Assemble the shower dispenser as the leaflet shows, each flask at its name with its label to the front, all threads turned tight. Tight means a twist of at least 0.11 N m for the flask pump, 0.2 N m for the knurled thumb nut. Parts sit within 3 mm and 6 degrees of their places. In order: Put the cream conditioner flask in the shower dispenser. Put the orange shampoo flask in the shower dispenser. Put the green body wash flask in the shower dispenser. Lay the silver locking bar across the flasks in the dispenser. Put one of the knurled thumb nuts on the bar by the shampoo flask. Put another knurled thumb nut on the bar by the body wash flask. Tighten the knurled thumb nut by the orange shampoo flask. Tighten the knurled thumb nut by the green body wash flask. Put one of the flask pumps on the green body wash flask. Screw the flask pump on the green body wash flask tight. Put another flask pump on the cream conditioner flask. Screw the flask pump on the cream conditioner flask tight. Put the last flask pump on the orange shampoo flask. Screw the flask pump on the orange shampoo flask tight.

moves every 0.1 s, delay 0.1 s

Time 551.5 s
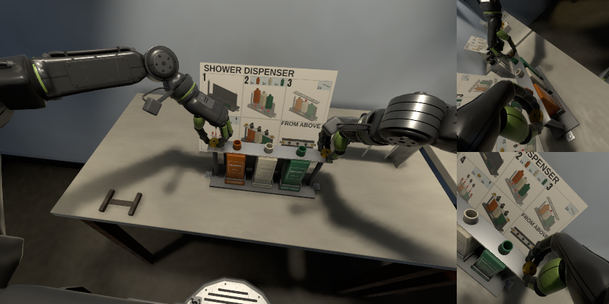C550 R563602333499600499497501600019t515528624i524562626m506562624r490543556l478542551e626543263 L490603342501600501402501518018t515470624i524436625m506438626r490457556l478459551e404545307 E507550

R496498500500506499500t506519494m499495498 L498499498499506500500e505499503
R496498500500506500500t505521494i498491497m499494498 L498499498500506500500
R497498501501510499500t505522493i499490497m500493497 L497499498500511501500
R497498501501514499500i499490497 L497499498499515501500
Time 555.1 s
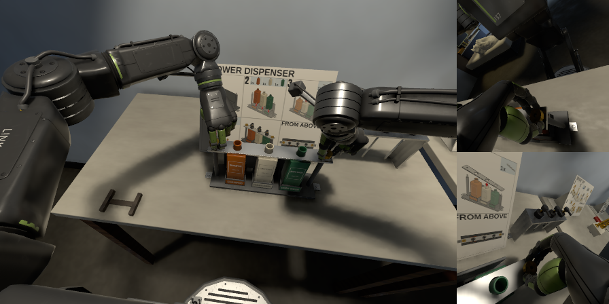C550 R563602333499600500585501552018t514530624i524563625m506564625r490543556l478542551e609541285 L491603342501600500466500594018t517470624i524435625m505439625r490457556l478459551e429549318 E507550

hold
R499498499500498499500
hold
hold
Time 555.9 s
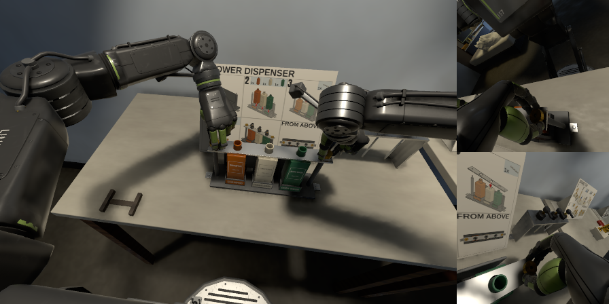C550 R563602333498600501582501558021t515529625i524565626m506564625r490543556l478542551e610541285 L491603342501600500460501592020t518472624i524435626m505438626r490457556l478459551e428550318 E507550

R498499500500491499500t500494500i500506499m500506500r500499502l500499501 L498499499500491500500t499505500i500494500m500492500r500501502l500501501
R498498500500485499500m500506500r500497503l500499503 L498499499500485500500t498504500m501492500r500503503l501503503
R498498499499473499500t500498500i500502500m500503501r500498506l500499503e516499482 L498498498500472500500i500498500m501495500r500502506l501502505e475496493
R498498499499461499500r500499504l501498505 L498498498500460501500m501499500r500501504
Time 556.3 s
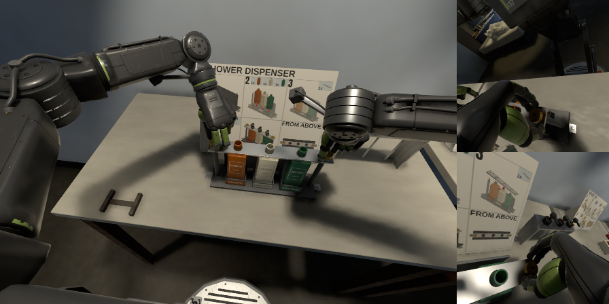C550 R563602333499600500569500573032t515523625i524571625m506571625r490540558l478541553e613541282 L491603342501600500444500583032t516477624i524429626m506429625r490460558l479461553e425550317 E507550

R499498499500455500500m500499500r500500503l500500503 L498497498500455501500i500501500
R499498499500454500500r500500502l500500503e525506464 L499498498500454500500r500500502l500499503e464490482
R500499499500454500500r500500502l500500502 L499498499500454499500r500500502l500500504
R500499499500455500500r500500502 L499499499500455499500r500500502l500500502
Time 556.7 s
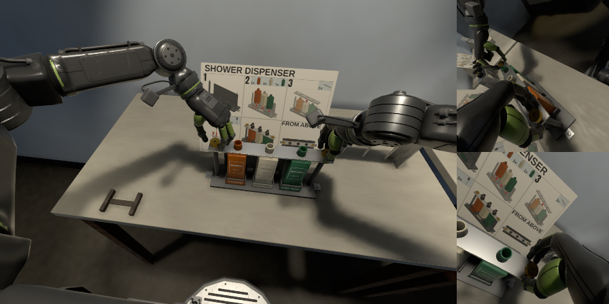C550 R562602333501600499509501600032t515523625i524570626m506570625r490540563l478540557e623542269 L490603342499600500404499529032t516477624i524430626m506429625r490460563l479460557e409546310 E507550

R501500499500459501500r500500502l501500501e511501478 L499499499501459499500r500500502l500500501e484473484
R501500499500462501500r500500502l501500501 L500499499501462500500r500500502
R501498499501471501500 L500498498500471500500r500500502l501500501
R500498499501486501500l500499501 L500499498500486499500
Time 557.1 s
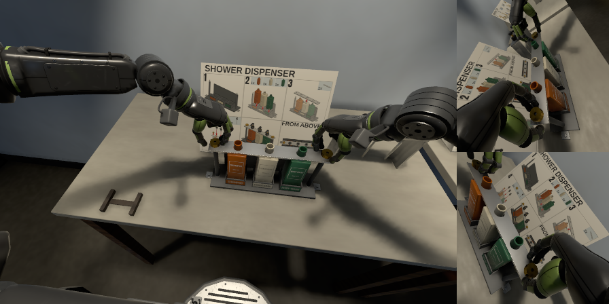C550 R563602333501600500451501587032t515523625i524570626m506570625r490540565l479540559e628544260 L490603342499600500404499471032t516477624i524430626m506429625r490460565l478461559e402536304 E507550

L499499499500496499500
R499499500
R499499500500500500500
hold
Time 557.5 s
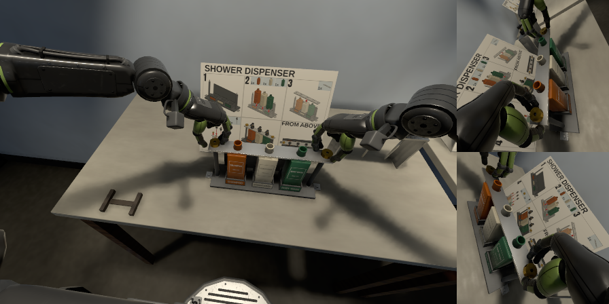C550 R563602333500600501445500584032t515523625i524570626m506570625r490540566l479539560e629545259 L490603342500600500407500463032t516477624i524430626m506429625r490460566l479461560e402533302 E507550

hold
hold
hold
R500499498 L500499498
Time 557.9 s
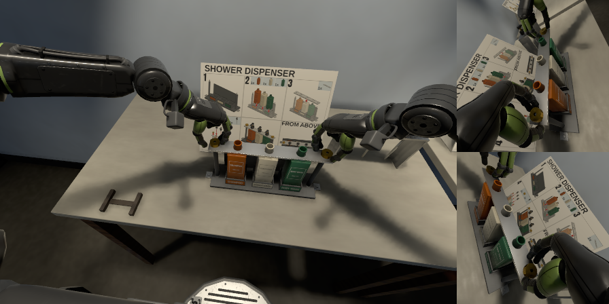C550 R562602333500600501445500583032t515523625i524570626m506570625r490540566l479539560e629545259 L490603342500600500407500464032t516477624i524430626m506429625r490460566l479461560e401533302 E507550

hold
R499499498
hold
hold
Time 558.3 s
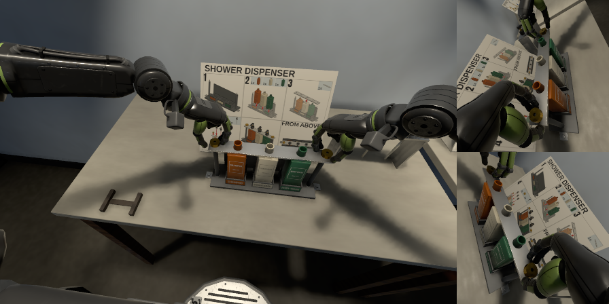C550 R562602333500600501445500584032t515523625i524570626m506570625r490540566l479539560e629545258 L490603342500600500407500464032t516477624i524430626m506429625r490460566l479461560e401533302 E507550

R502498499t500505500i500494500m500495500 Lt499496500i500506500m500505500
R503497499t500506500m500490500 L500498499t499490500
R502498499i500493500m500495500 Li500506500m500505500
Rt500505500i500494500m500495500 L499499499t500499500i500503499m500502499
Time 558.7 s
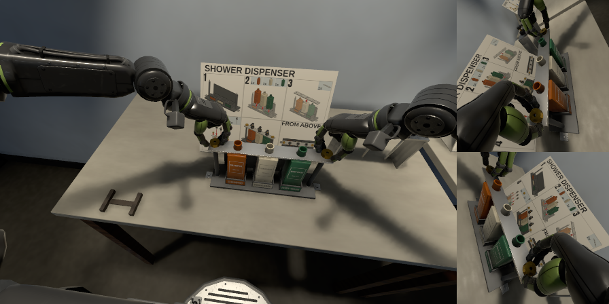C550 R563601333500600501445499584022t515527625i524565626m506565626r490540566l479539560e629545258 L490602342500600500407500464023t515471624i524433626m506433626r490460566l479461560e402533302 E507550

R500499498500501500500t500506498i499496498m500497498 L499499499500501500500t501492497i499507498m500506497r500499498l500500498
R500499498500502500500t501517495i498492497m500492497r500501498l500501498 L499499499500502500500t503481493i498512496m499511495r500500497
R499499498500503500500t502519493i498490496m500490495r500500497l501500497 L499499499500503500500t503475490i498515495m499514494r500500497l500500497
R499498499500505500500t502517495m500490496l501501497 L499498499500505500500r500500497
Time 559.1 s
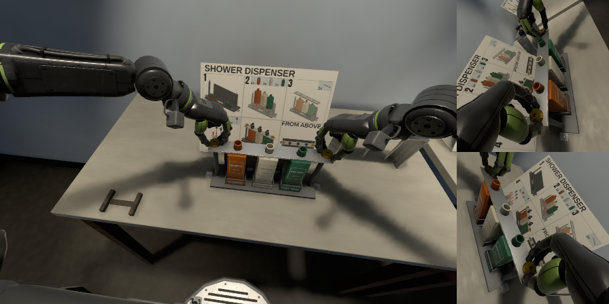C550 R564601333500600501447499585019t515530624i524564625m506564625r490541564l479539558e629545257 L490602342500600500406500466019t515469623i524434626m506435625r490460564l479461558e402533302 E507550

R499498499500509500500r500500497l501501497 L499498499500509500500t503474490i497518495m500514495r500500497l501500498e500505502
R499498499500512500500t502517495m499490496r500500497 L499498499501513500500i497518494r500500497l501499498
R499498499500514500500t503517495r500500497l500500498 L499498498500515500500r500500497l501499498
R499498499500515499500t504519494i498490497m499489496r500500497l500500498 L499499498500515500500t501475490i497517494l500500498
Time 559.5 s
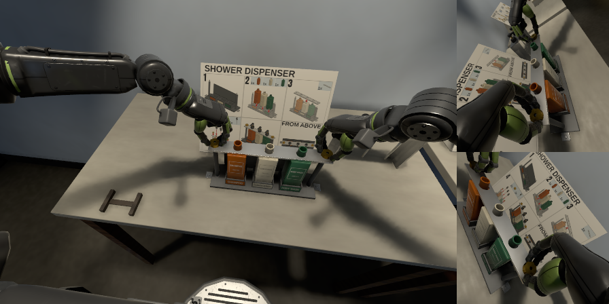C550 R563602333500600500459500591019t514530624i524563625m506564625r491540561l479540555e629545258 L490602342500600500402500480018t516469624i524435626m505436625r490460560l479460555e402536303 E507550

R500498499500515499500t505521493i498489497m499488495l500500498 L499499498500515500500t500477491i497516495m500512495r500499497l500500498
R500498499500515500500t505524492i498488497m500487495r499501498l500501498e496495507 L499498498500515500500t499478491i497515495l500500498
R500498499501515500500t505523492i498488496r499501498l500501498 L499499498500515500500t498479492m501511496l500499498
R499498499501514500500 L500499498500514500500m501510496r499499499
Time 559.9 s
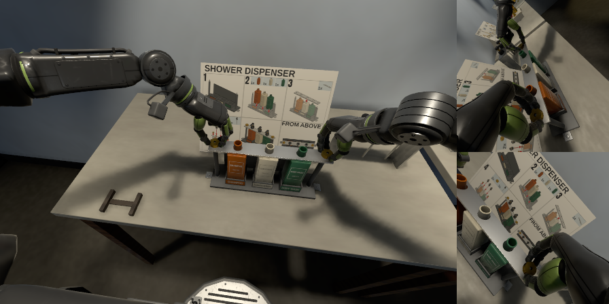C550 R563601332500600500481500598018t513530624i524562626m506564625r490541558l479541552e628543260 L490602342500600500400500503017t518468623i524435626m505437625r490459557l479460552e403541305 E507550

R499498499500511500500t506522493i498490496m499488495r500501499l500501499 L499499498500511500500t496480492l500499499
R500498499500507499500t507521493i498491497 L499499497500508501500
R500498499500505499500t508520493r500502499 L499499497500506501500t494480492i498515495m501509496r500499499
R500498499500505500500t508520494m499489496 L499499497499506500500e505499503
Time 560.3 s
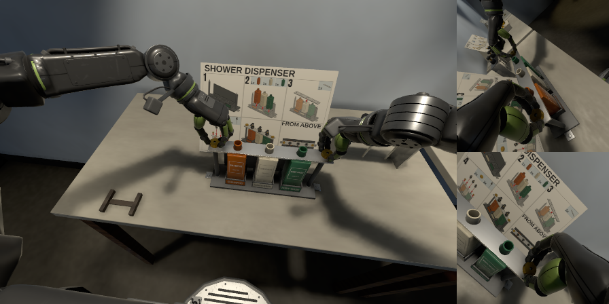C550 R563601332501600501495499600018t512529624i525562625m507564625r490542556l478542551e626542262 L490602342500600501401500517017t519468623i523435626m505437625r490458557l478459551e405544307 E507550

R500498499500505500500t507519494i498492497 L499499497499506500500t493480492m501508496r500499499
R499498499500505500500t507519494 L499499497500506501500
R499499499500499500500 L499499498500499500500
Rt508519494
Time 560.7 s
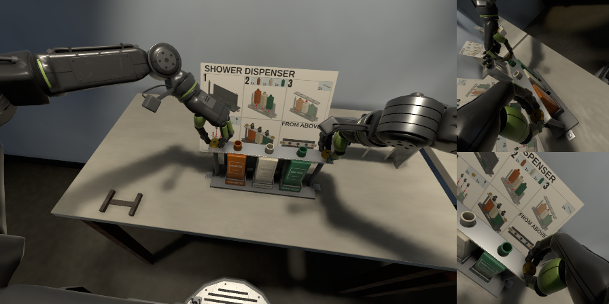C550 R563602332500600500501500600018t513529624i525562625m507564626r490543556l478542551e626542264 L491603342500600500403500523018t518469623i523435626m506437625r490457556l478459551e406544308 E507550

Lt493480493
hold
hold
R499498499500499500500t506515496i498494498m499492497 L499499499500499500500t496485495i499511497m500506498
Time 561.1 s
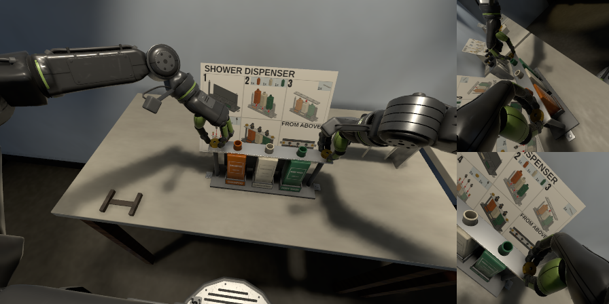C550 R563602333500600500498500600018t514529624i525562625m507564626r490543556l478542551e626543263 L490603342501600500402501520018t516469624i523435626m506437625r490457556l478459551e406544308 E507550

R499498499500498500500t502505499i499498500m500497499 L499499499500498500500t498495498i500504499m500502499
R500499499500498500500t500499500i500501500m500501500 Lt500501500i500499500m500499500
Rt500497500i500503500m500503500 L499499499500499500500t500503500i499497500m500497500
R500499498500499500500t500495500i500505500m500505500 Lt500505500i499495500m500495500
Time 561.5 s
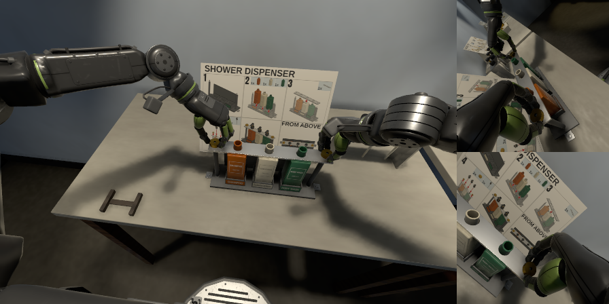C550 R563602333500600500495500600022t513527624i525563625m506565626r490543556l478542551e626543263 L491603342501600500402501518021t517471624i524433626m506436625r490457556l478459551e405544308 E507550

Rt501494500i500508500m500507500r500498504l501498502 Lt499506500i500495499m500494500r500500503l500500503
R499499499t501497500i500506500m500504500r500499504l500499503 Li500497499m501495500r500501504l500501503
Rt501499500i499503500r500498507l500498505 L500499499500499500500t499502501r500502507l501502506
Ri499500500 Lr500501504
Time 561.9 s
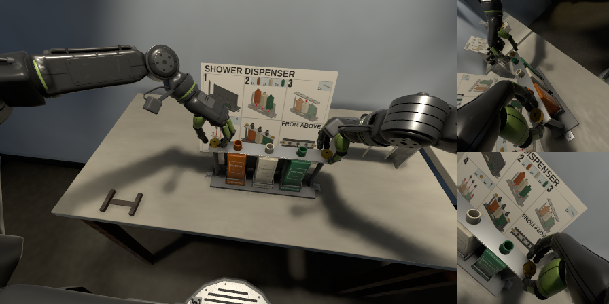C550 R563602333500600500494500600034t514522624i525571625m506571626r490541560l478541554e626543263 L490603342501600500401501517033t516477624i523429625m506429625r490458559l478459554e405544308 E507550

Rt501500500r500500503 Li500501500r500500504l500500503
Rt501501500i500499500r500500502l500500502 Lr500500502l500500502
R500499499500499500500r500500502 Lr500500502
R500499499500497500500r500500502l501500502 Lr500500502
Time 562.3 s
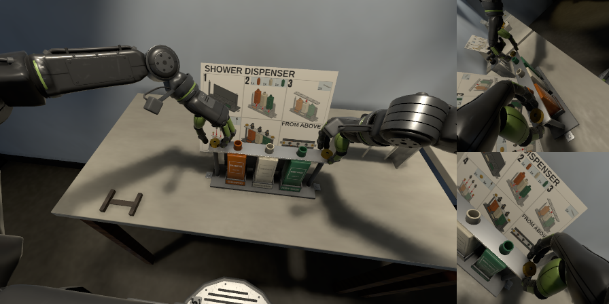C550 R563602333500600500494500600033t515523624i524570625m506571626r490540564l478539557e626543263 L491603342501600500401501516033t515477625i523429625m507429625r490459564l478460558e405543308 E507550

R499499499500497500500 Ll501500501
R499498499500496500500r500500501 Lr500501501
R500498499500493500500l500500501
R501499499500489500500
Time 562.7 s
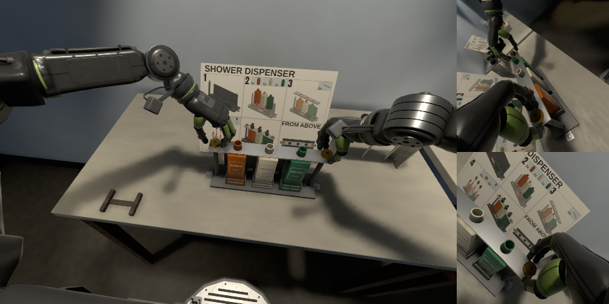C550 R563602333500600500488500599032t515523624i524570625m506571626r490540566l479539559e627543262 L491603342501600500401501516033t515477625i523429625m507429625r490460566l479461559e405543308 E507550

R500500498500479500500e503499492
R500500498500469500500
R501498500500469500500
R501498500500481501500
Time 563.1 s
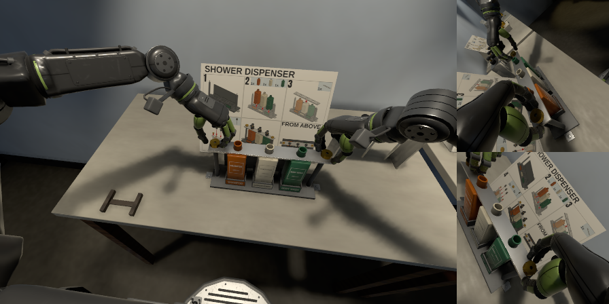C550 R564602333500600500454500589032t515523624i524570625m506571626r490540566l479539560e629544258 L491603342501600500401501516033t515477625i523429625m507429625r490460566l479461559e405544308 E507550

hold
hold
Rt500501500i500499500m500498499
R498499498t500510500i500490500m500494499
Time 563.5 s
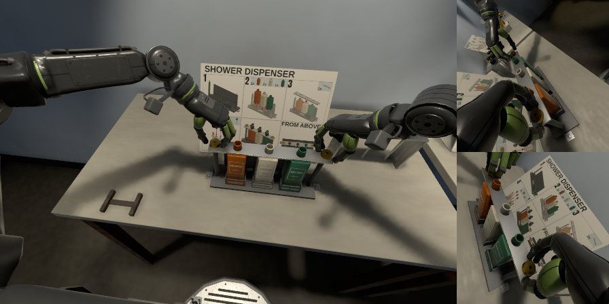C550 R564602333500600500445500584032t515523624i524570625m506571626r490540566l479539560e629544257 L491603342501600500401501516033t515477625i523429625m507429625r490460566l479461559e405544308 E507550

R497500498i500495500
Rt500505500i500494500m500496500
Rt500501499i500498499m500501500
Rt502512496i499493498m500496498r500500499l500500499
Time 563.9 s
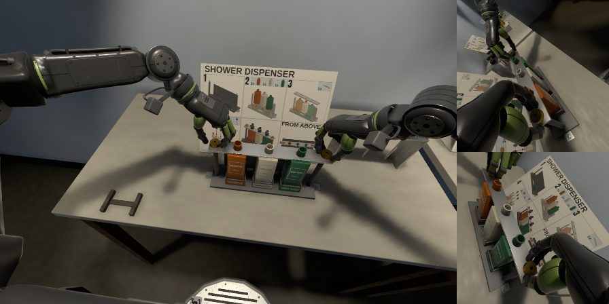C550 R563602333500600500445500584022t514529625i524565626m506566625r490540566l479539560e629544258 L491603342501600500401501516033t515477625i523429625m507429625r490460566l479461559e405544308 E507550

R499499499500502499500t503523492i498488496m500490496r500500497l500500497
R499499499500504499500l501500497
R499498500501505500500r500500497
R499498500501509500500m499491497r500500497l501501498
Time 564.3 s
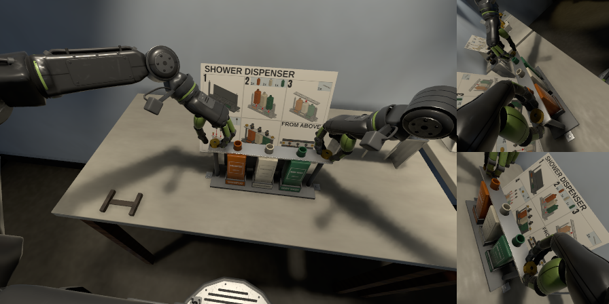C550 R563602332500600500448500586019t515530624i524563625m507565624r490540563l479539557e629544258 L491603342501600500401501516033t515477625i523429625m507429625r490460566l479461559e405544308 E507550

R499498500500513500500l501500498e498495503
R500498500500514500500i498491497r500500497l500500498
R500498500501515500500t504523492i498490497m499490496r500500497l500500498
R500498500501516500500t505526490i498489496m499488495l500500498
